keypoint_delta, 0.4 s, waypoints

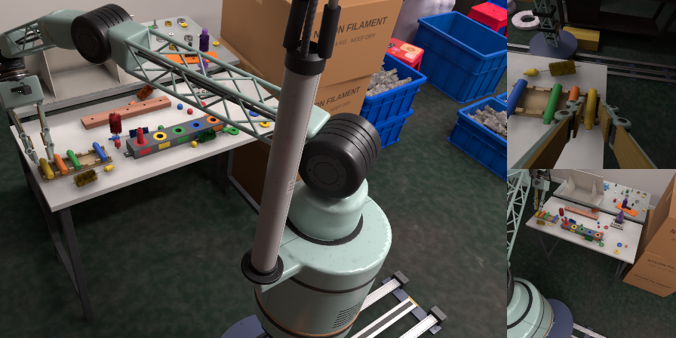R -563 1031 1135, 34 81 -48, -82 0 -57, 30. Base. Camera 1858, 8 67 74, 99 -11 0

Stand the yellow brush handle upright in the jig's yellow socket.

R500520499496501499504501504 B500500500
